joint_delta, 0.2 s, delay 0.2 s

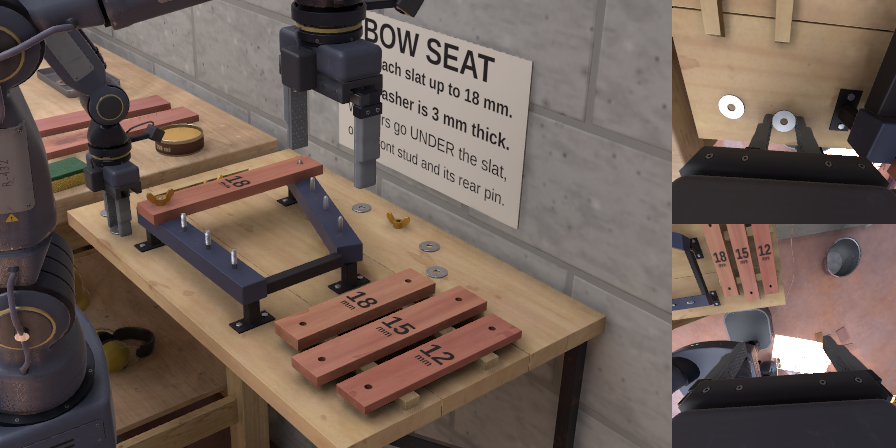R joints 20 -3 6 75 -20 103 -19, 330 -410 375, 0 0 -100, 0 -100 0, 110. L joints -9 24 -22 126 -23 29 11, 346 267 12, 0 0 -100, 5 -100 0, 33. Torso joints 519. Base. Camera -152 -1135 735, 50 74 -45, 83 -56 -1

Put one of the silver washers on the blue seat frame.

R481519520515499471547460 L476447502492501566504497 B500500500
